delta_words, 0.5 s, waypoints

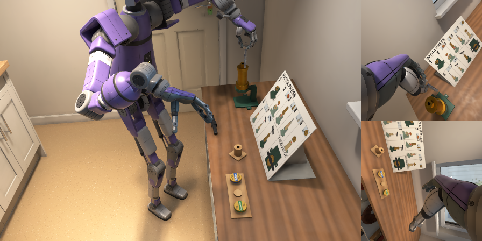R -24 643 805, 25 72 -65, 94 0 35, 96, tips 15 -12 123, 21 106 124, 4 106 125, -13 107 122. L 243 652 1375, 1 100 0, -92 1 39, 18, tips 15 -29 124, 24 -62 125, 6 -62 125, -10 -42 56. Base. Camera 1014, -6 61 79, 100 9 0

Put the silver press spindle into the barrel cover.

R right 0t500500500 L left 3 up 3 away 57 ccw 7 close 15t502480493i499510497m499511495r500499500
